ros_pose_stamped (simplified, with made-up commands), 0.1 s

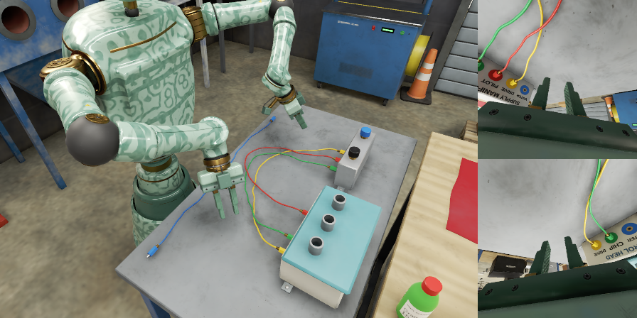R 494 -186 91, 41 -29 -86, 60 80 1, 27. L 490 287 92, 39 32 -86, -64 77 -1, 27. Base. Camera 813 -607 747, -42 62 -67, 84 54 -2
right_pose: {position: {x: 0.4938, y: -0.1859, z: 0.0913}, orientation: {x: 0.306, y: 0.915, z: -0.077, w: 0.250}}
right_gripper: {position: 0.0274}
left_pose: {position: {x: 0.4899, y: 0.2875, z: 0.0917}, orientation: {x: -0.329, y: 0.908, z: 0.085, w: 0.246}}
left_gripper: {position: 0.0274}
base: {forward: 0.0000, left: 0.0000, turn_left: 0.000}

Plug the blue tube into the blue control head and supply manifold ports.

right_pose: {position: {x: 0.4606, y: -0.2246, z: 0.0866}, orientation: {x: 0.377, y: 0.889, z: -0.097, w: 0.242}}
left_pose: {position: {x: 0.4544, y: 0.3041, z: 0.0871}, orientation: {x: -0.403, y: 0.877, z: 0.105, w: 0.239}}
base: {forward: -0.0002, left: 0.0000, turn_left: 0.000}
